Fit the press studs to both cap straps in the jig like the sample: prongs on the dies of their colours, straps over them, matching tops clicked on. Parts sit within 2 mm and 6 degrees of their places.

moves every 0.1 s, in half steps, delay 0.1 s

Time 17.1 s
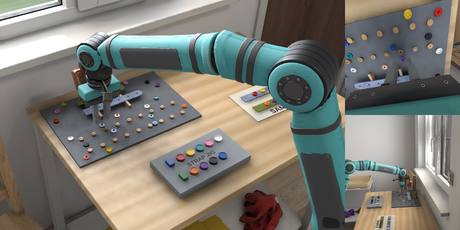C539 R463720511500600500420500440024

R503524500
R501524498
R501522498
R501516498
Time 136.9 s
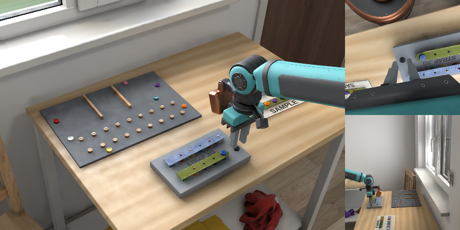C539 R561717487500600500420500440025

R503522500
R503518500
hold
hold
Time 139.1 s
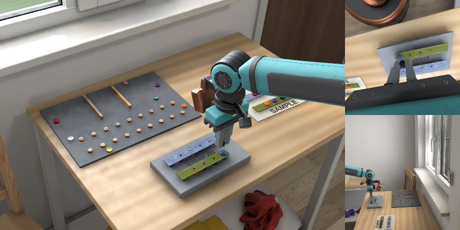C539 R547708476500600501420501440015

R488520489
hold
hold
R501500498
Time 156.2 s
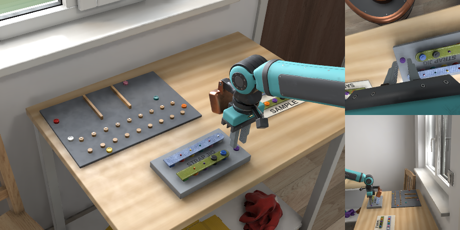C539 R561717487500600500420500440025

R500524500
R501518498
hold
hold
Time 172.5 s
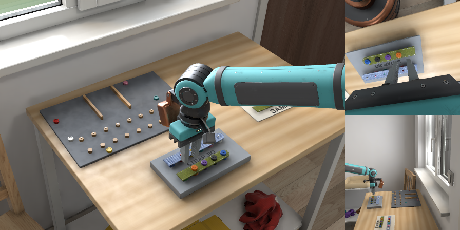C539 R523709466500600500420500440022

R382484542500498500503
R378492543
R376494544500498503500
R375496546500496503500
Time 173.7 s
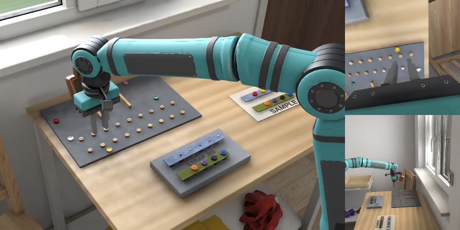C539 R463708488501600500422500437025

R394532538
R418542531502498501500
R441546521500498500500
R467542512
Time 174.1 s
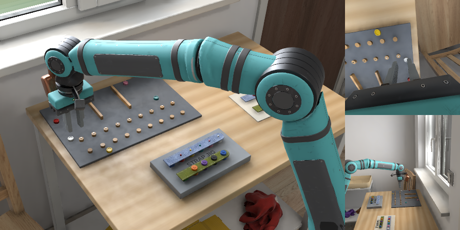C539 R445715494500600500423500436025

R485532506499498502500
R496518502
hold
hold
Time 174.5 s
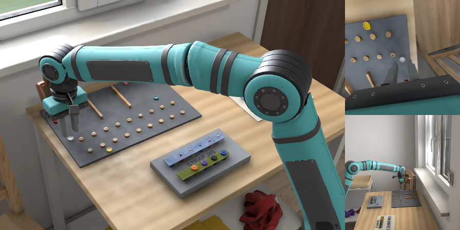C539 R442719495500600500424500435025

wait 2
R502506501
R502514501
R502522501
R502524501
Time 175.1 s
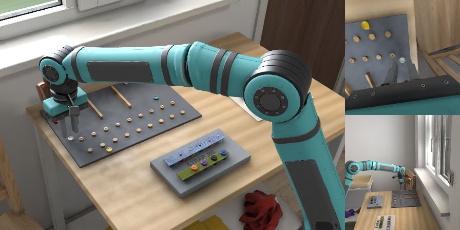C539 R442720495500600500424500435025

R503522500
R503518500
hold
hold
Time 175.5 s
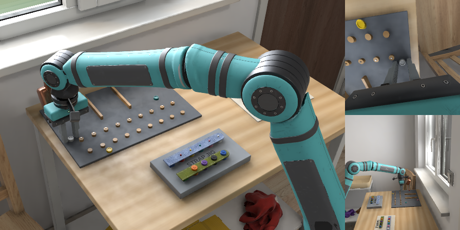C539 R442725495500600500424500435025

hold
hold
R502498501500500500475
hold
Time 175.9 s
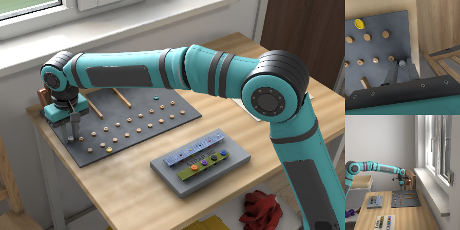C539 R442725495500600500424500435023

hold
hold
R503492500
R503482500
R506462500
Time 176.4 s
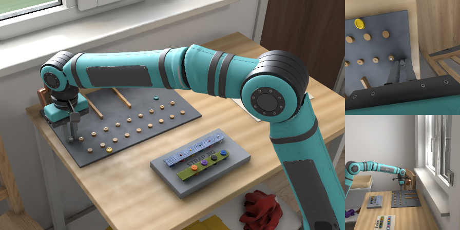C539 R442725495500600500424500435015

R508442499
R528428501
R557422501
R589428500
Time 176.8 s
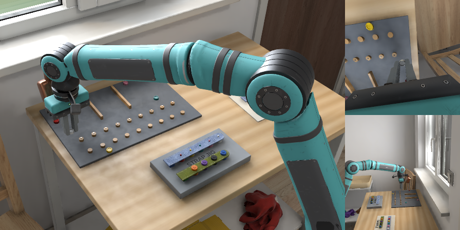C539 R446715495500600500424500435015

R615444501
R628464501500502500500
R635480502
R638490501501504498500
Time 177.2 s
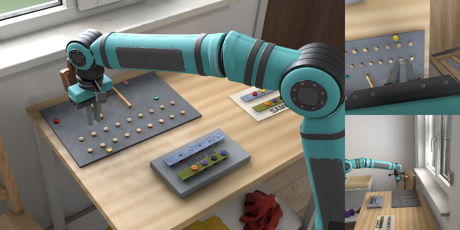C539 R465707495499600500423499436015

R639494502
R641496500
R639498501500502500500
R639498500500502500500
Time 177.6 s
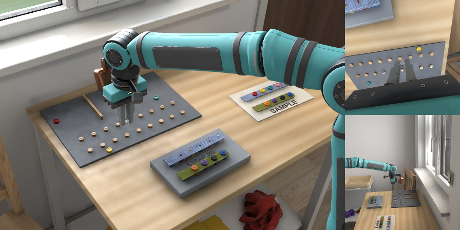C539 R485707495500600500423500437015

R639498500
R638496501501502498500
R638498501
R638498500501502498500
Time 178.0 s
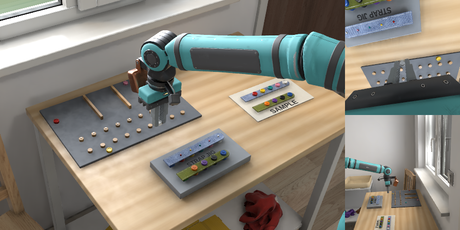C539 R511707496499600500422500438015

R638500500500502500500
R635502500500504500500
R631506498
R617512499
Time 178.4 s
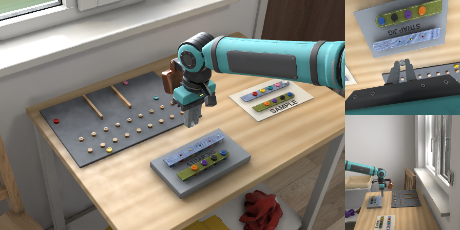C539 R534708496499600500421499439015

R600516498501502498500
R574520499
R547520498501502498500
R526516499
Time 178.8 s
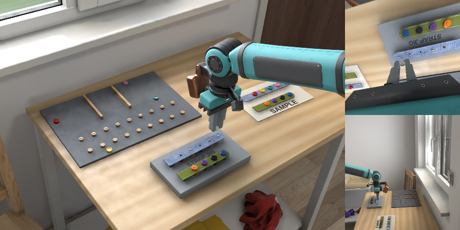C539 R548711496499600500420500440015

R510510500
hold
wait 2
R498502499
R497508500
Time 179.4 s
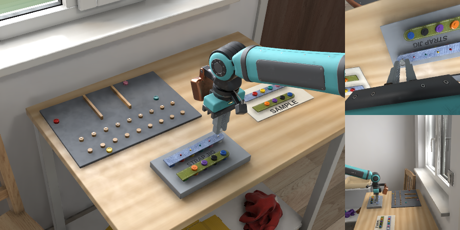C539 R549712496500600500420500440015

R497516500
R500522500
R501520498
R501518498
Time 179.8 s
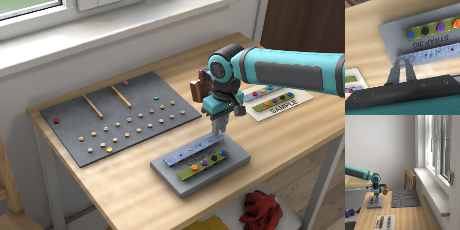C539 R548715496500600500420500440015

R501516498
R501516498
R501518498
R501522498
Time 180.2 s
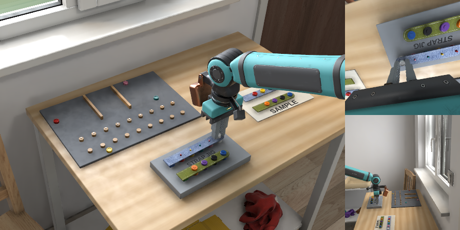C539 R548718496500600501420500440015

hold
hold
hold
hold
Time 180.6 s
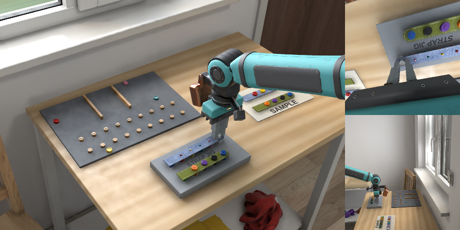C539 R548718496500600501420500440015

hold
R502512497
R502502497
R502496497
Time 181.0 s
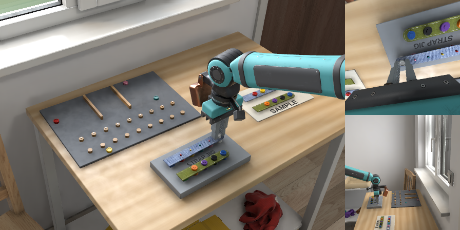C539 R548718496500600501420500440015

R502492497
hold
hold
hold
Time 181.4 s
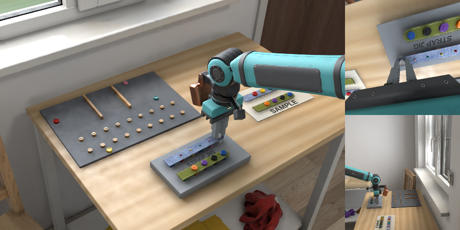C539 R548717496500600500420500440015

hold
hold
R500500500500500500510
R500500500500500500509
hold
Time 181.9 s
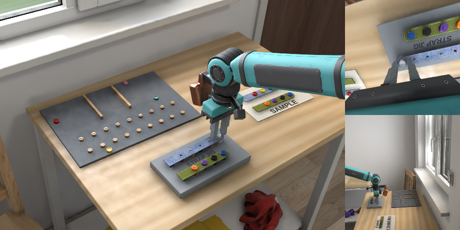C539 R548717496500600500420500440024

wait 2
R502490497
R502484497500500500484
R502484497
hold
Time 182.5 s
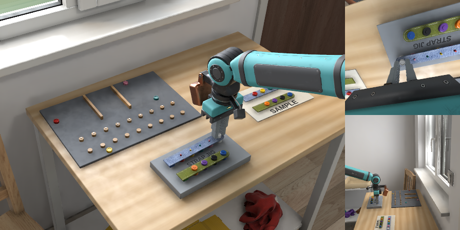C539 R548716496500600500420500440015

hold
R501498498
R501504498
R501512498
R501520498
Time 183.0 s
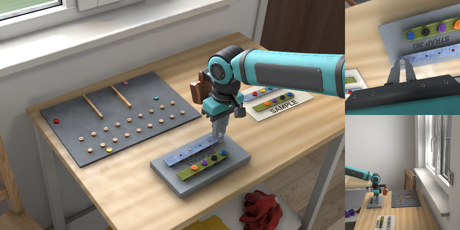C539 R548716496500600500420500440015

R501522498
R501522498
R501528498
R501528498
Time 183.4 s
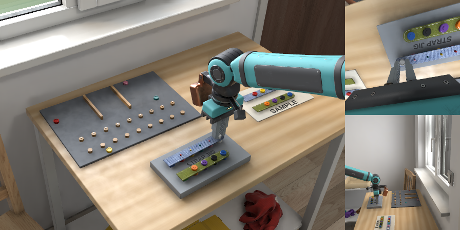C539 R548717496500600501420500440015

hold
hold
hold
R501514498
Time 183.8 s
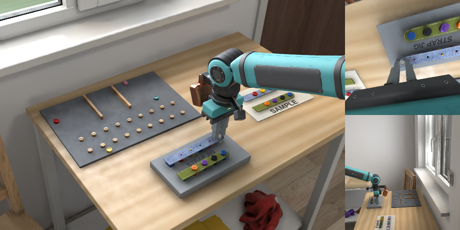C539 R548717496500600501420500440015

R501502498
R501490498
R502482497500500500510
R502482497500500500509
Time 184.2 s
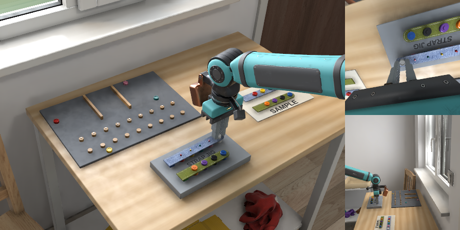C539 R548717496500600500420500440016

hold
hold
hold
R501496498
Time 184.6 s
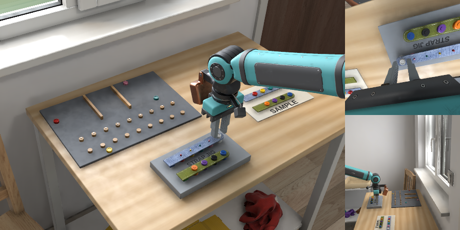C539 R549715496500600500420500440024

hold
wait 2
R500504500
R500508500
R500512500
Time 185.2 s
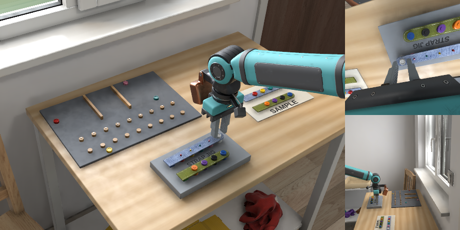C539 R548715496500600500420500440024

R500512500
hold
hold
hold
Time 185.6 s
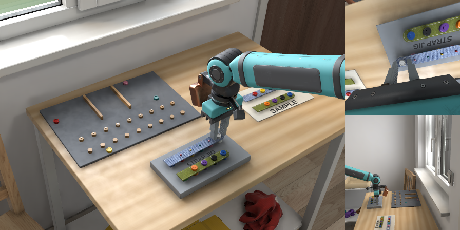C539 R548717496500600500420500440024

R503498500500500500476
hold
hold
R501498498
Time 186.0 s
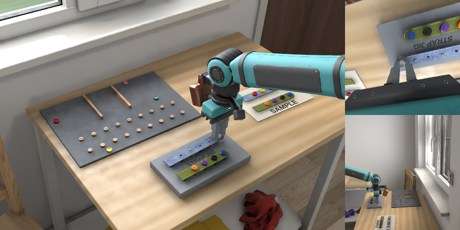C539 R548717496500600500420500440015

hold
R501494498
R502492497
hold
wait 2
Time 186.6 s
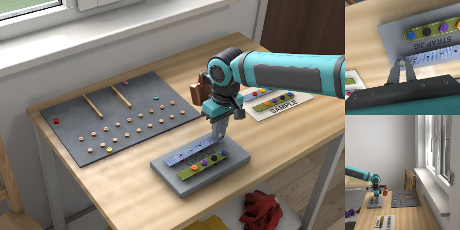C539 R549717496500600500420500440015

hold
R500502500
R500504500
hold
R501502498500500500510
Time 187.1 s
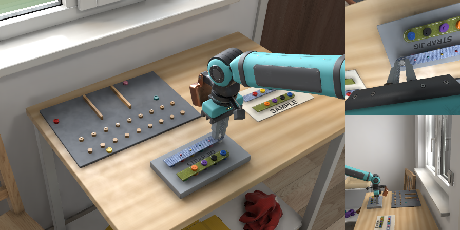C539 R548717496500600500420500440015

R501498498500500500507
hold
R501488498
R501478498
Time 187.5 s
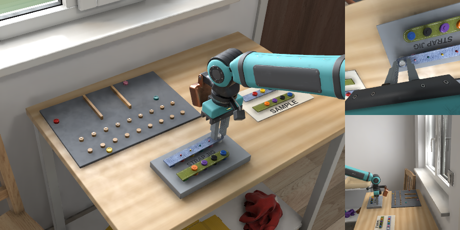C539 R548717496500600500420500440022

R496462505
R486452515500502500500
R465452534500508500500
R446460552500518500500
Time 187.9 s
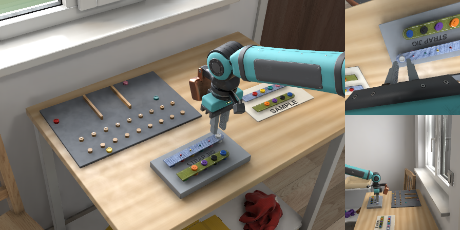C539 R546711498500600500419500441022

R428472569500530500500
R421482577500540500507
R417488580502546501500
R416494580501548503500
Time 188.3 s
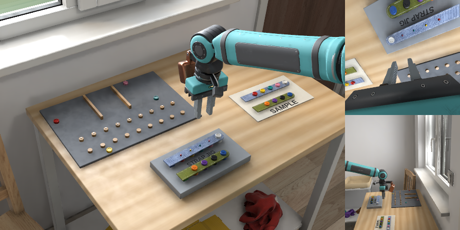C539 R536707508501600500410500456029

R417496581501548503500
R417498580500548500500
R416498580500548500500
R417498580500548500500
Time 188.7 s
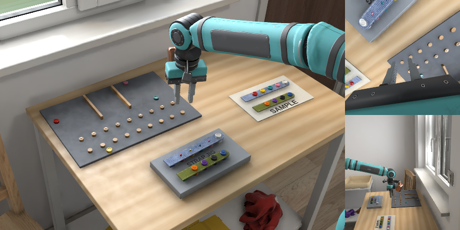C539 R520707524500600500401500486029

R418498579502550500500
R418498580502550500500
R416498580502550500500
R416498580500548502500
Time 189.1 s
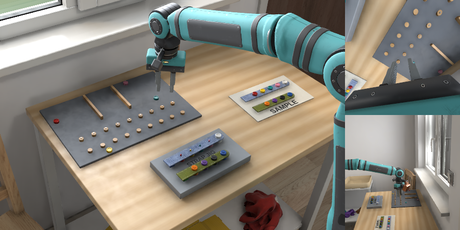C539 R506707537500600500401500514029

R417500581500548502500
R417502580500548502500
R417508580500548500500
R418514577500548500500
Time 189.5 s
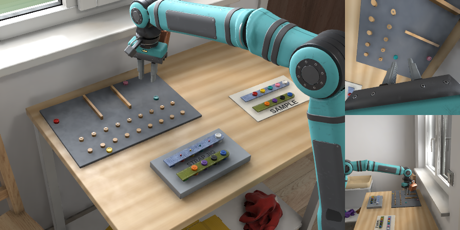C539 R492707551500600500409500541029

R422524575502548499500
R430534568503550501500
R445542551501550502500
R462546536501548502500
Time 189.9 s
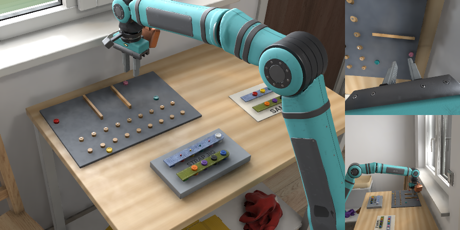C539 R479713563500600500424500565029

R479540518500540500500
R490528507500532500500
R496516502
hold
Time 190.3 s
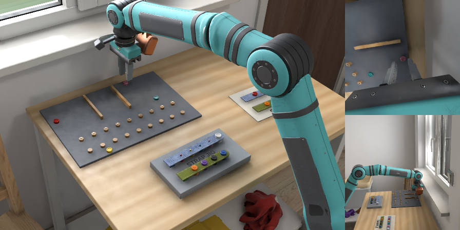C539 R476719565500600500438500579029

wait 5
R502496497
hold
R501496496500502500500
R500496497
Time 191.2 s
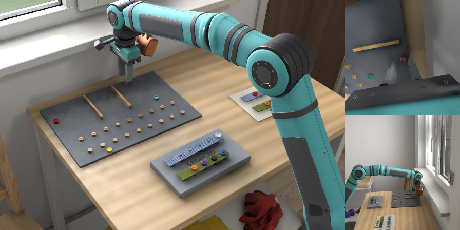C539 R476719565500600500440500580029

hold
hold
R501506498
R502514497
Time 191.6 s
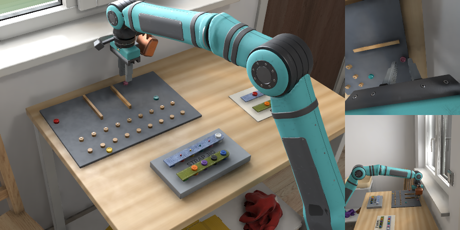C539 R476719565500600500440500580029

R502524497
R502526497
R501522498
R501516498
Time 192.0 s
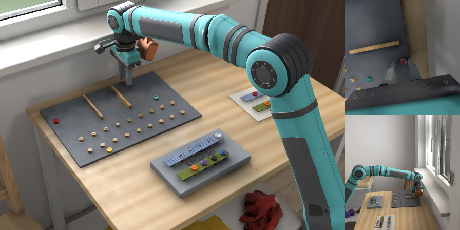C539 R477724565500600500440500580029

hold
hold
hold
hold
R500498497500500500471
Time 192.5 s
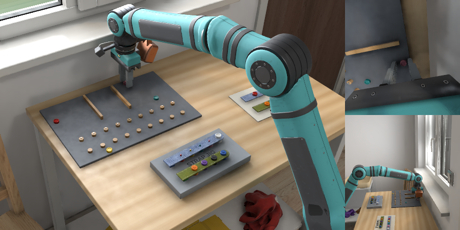C539 R477725565500600500440500580029

hold
hold
hold
R501492498
R501484498
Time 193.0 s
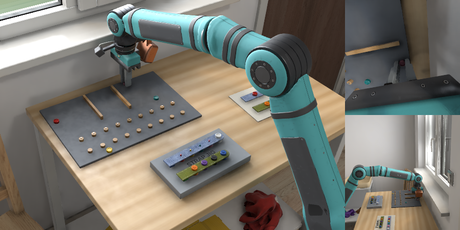C539 R476725565500600500440500580015

R502468497
R504450495
R511436486502496501500
R525426469502488501500
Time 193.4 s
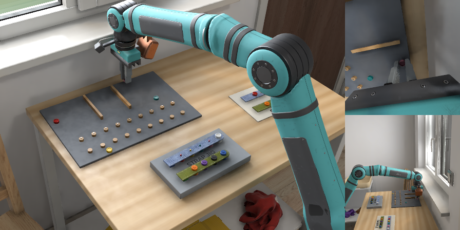C539 R477719565500600500440500580015

R544430448500476500500
R561440431500464500500
R570456420500456500500
R575472414500452500500
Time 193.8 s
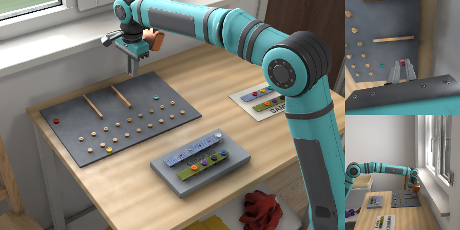C539 R485709555500600500427500568015

R576484412500452500500
R577492411500452500500
R578496409499452498500
R578496409499450498500
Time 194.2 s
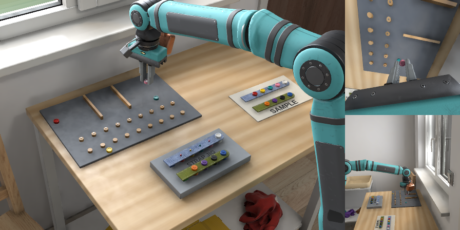C539 R498707540499600500411499546015

R579496408500450500500
R579496410500450500500
R579498410500452500500
R578498410500452500500
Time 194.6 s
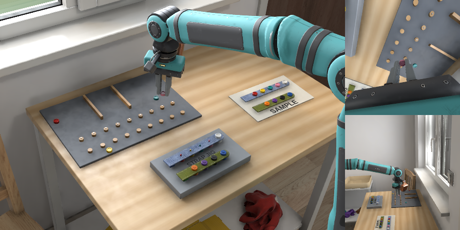C539 R511707526499600500402499518015

R577498411500452500500
R578498411500450500500
R578500411500450498500
R579502410500450498500
